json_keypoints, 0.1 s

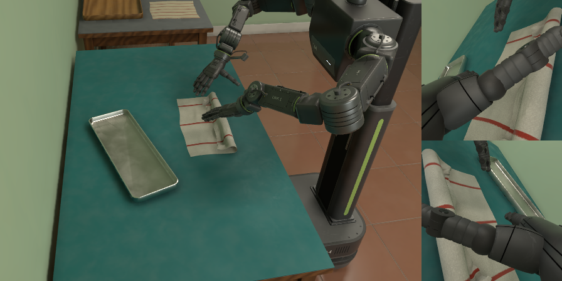R 471 -127 73, 3 2 -100, 76 64 4, 81, tips 97 6 54, 23 121 81, 4 129 86, -14 121 81, -32 104 71. L 470 108 75, 3 -3 -100, -77 64 -4, 81, tips 104 -15 34, 22 -120 82, 4 -129 85, -14 -122 82, -32 -104 71. Base. Camera 777 1151 895, -18 -75 -63, -98 20 4
{"right": {"points": [467.5, -130.0, 193.2, 432.7, -159.5, 71.3, 509.5, -94.7, 75.2], "thumb": [97.5, 6.3, 54.3], "index": [22.6, 120.9, 81.3], "middle": [3.6, 129.0, 85.7], "ring": [-14.5, 121.4, 81.4], "little": [-31.8, 103.7, 71.4]}, "left": {"points": [466.5, 110.8, 194.4, 431.3, 139.6, 72.5, 508.8, 75.6, 76.6], "thumb": [103.6, -15.3, 34.5], "index": [22.4, -120.2, 81.5], "middle": [3.7, -129.2, 85.4], "ring": [-14.4, -121.7, 81.6], "little": [-32.5, -103.7, 71.4]}, "base": [0.0, 0.0, 0.000]}

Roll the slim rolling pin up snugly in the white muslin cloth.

{"right": {"points": [442.1, -130.0, 184.4, 416.4, -148.3, 58.2, 497.2, -90.4, 73.4], "thumb": [103.5, 15.3, 35.3], "index": [22.7, 120.8, 81.4], "middle": [3.7, 128.9, 85.8], "ring": [-14.4, 121.5, 81.3], "little": [-32.0, 103.6, 71.5]}, "left": {"points": [440.8, 110.6, 184.7, 414.5, 128.6, 58.6, 495.9, 71.4, 73.5], "thumb": [104.0, -15.3, 34.4], "index": [22.4, -120.3, 81.5], "middle": [3.7, -129.1, 85.5], "ring": [-14.3, -121.2, 82.3], "little": [-32.3, -104.1, 70.9]}, "base": [-0.1, -0.2, 0.000]}
